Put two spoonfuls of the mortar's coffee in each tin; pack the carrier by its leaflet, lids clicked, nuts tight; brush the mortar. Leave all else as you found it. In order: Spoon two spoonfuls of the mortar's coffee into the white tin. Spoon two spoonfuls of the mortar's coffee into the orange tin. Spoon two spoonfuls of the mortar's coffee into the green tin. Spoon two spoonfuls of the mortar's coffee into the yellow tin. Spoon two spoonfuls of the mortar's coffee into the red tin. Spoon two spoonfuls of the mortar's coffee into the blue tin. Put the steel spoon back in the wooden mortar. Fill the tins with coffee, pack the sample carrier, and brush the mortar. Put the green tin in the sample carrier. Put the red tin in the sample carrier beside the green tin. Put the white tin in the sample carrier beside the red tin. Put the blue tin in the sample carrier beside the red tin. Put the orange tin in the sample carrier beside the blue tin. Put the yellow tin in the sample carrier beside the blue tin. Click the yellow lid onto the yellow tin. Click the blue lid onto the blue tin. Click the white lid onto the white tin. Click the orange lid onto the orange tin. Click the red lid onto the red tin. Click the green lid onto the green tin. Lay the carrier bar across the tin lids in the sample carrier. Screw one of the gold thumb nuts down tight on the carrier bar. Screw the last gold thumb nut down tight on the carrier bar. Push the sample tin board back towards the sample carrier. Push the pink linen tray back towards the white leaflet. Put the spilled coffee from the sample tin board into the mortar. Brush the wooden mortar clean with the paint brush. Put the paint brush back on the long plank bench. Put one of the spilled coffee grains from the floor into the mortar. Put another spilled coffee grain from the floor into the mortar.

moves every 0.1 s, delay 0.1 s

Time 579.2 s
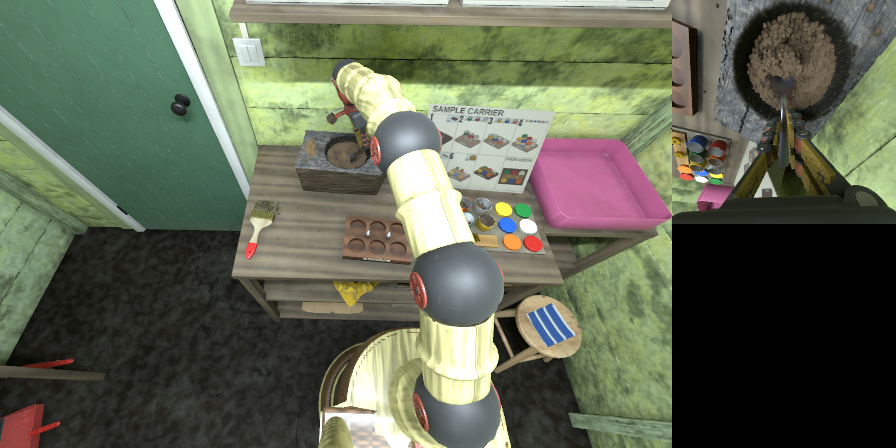C560 R533688438523597508467500594009e535588333 E502560

R512497505492502526500
R510494504492504527500
R507492501492506528500
R506490497492508528500
R504488493493508528500
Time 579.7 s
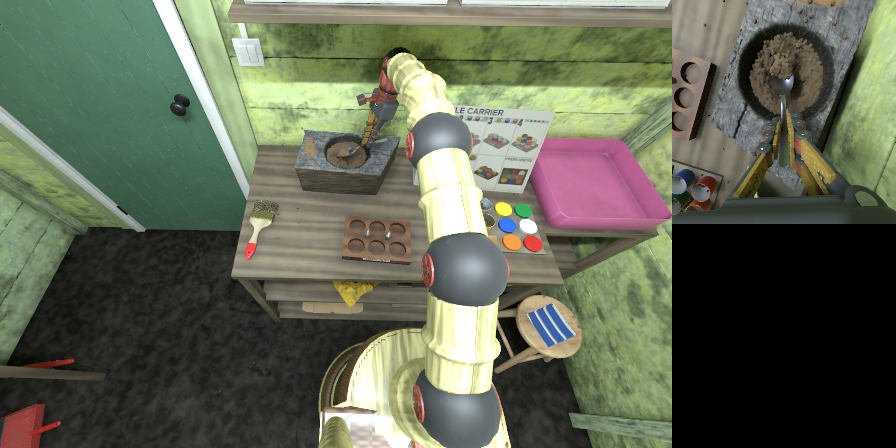C560 R536687439471595492474500596009e556598341 E502560

R502486490494506528500
R502486486495505524500
R503489483496504517500
R505491478498502506500
R507494473500500496500
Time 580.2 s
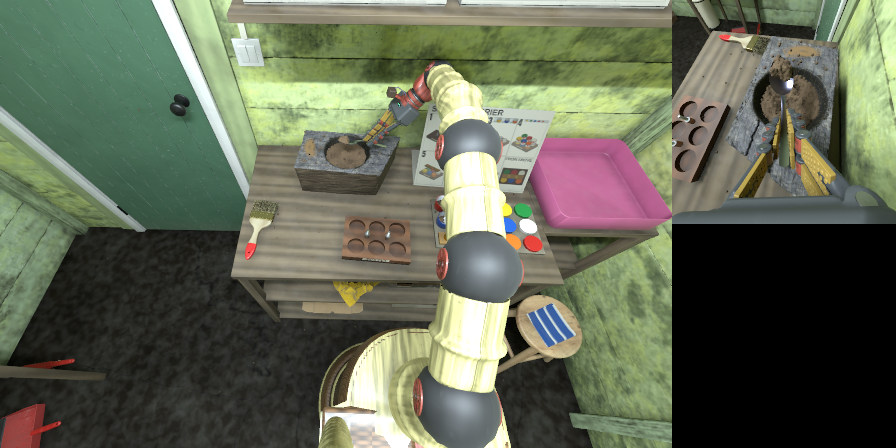C560 R537682433435576489484500599009e566596339 E502560

R507495474501500492500
R505496478501500493500
R504498487500500495500
hold
hold
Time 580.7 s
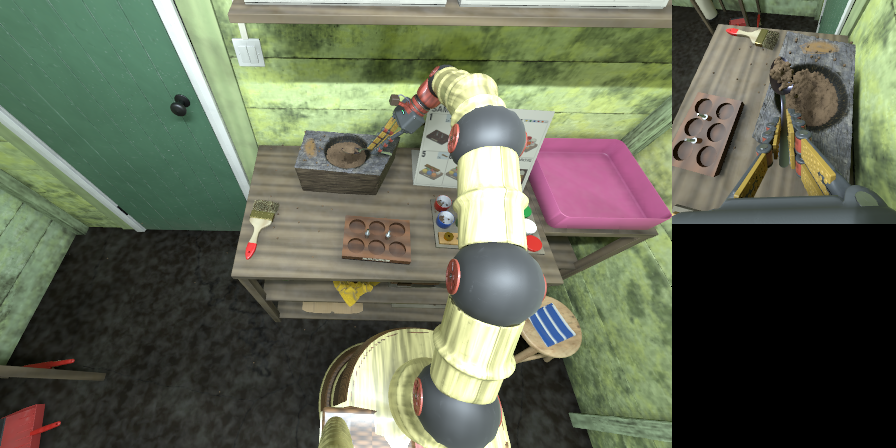C560 R540681424443582491484500599009e565585333 E502560

hold
hold
R505497495501500499500
R511497494501500498500
R517496493501500496500
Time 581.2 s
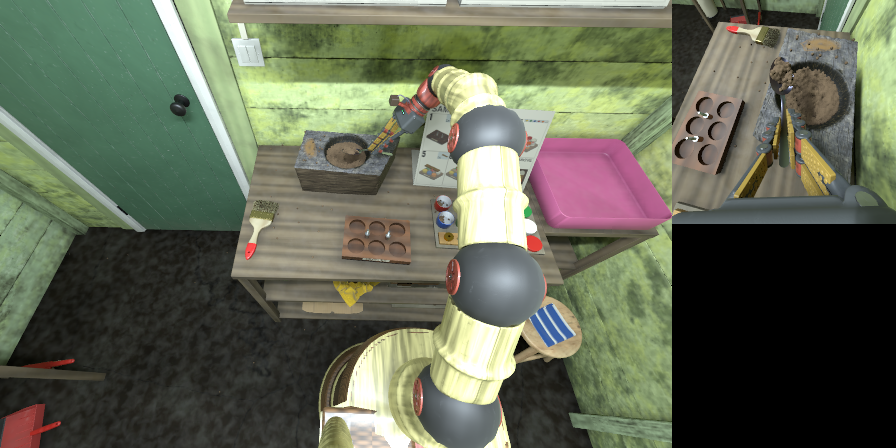C560 R541681423444583491484500599009e565584331 E502560

R521497492501500495500
R519497493501500496500
R513497494500499497500
R506498496500499498500
R502499499500500499500
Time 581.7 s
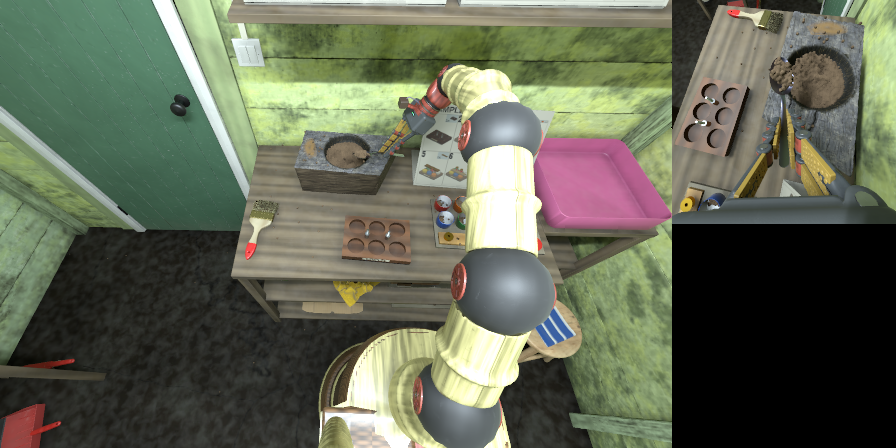C560 R549680420450586492484500599009e567581329 E502560

hold
hold
R500497498
R501497498
R507498498
